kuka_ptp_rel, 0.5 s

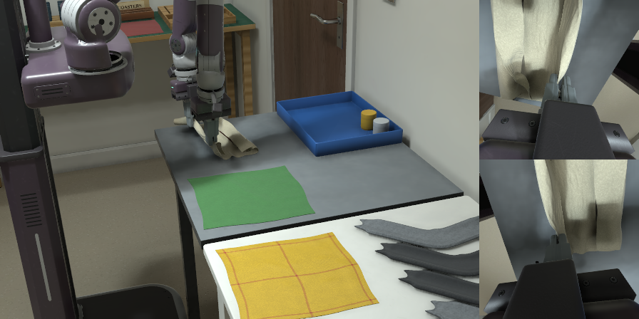R joints -19 46 30 108 -52 -8 -28, 329 -69 46, -3 10 -99, 99 15 -1, 2. L joints -21 37 46 104 -31 -11 -30, 308 72 45, 1 -11 -99, -99 -15 1, 9. Torso joints 805. Base. Camera 21 -1671 766, 21 88 -43, 97 -25 -5

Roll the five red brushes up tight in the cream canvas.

R: PTP_REL {A1 1.19, A2 15.69, A3 -37.69, A4 16.43, A5 -65.63, A6 -0.67, A7 64.88}
R: GRIP(0.0)
L: PTP_REL {A1 3.24, A2 14.93, A3 -34.90, A4 17.98, A5 -30.65, A6 2.28, A7 27.58}
L: GRIP(7.6)
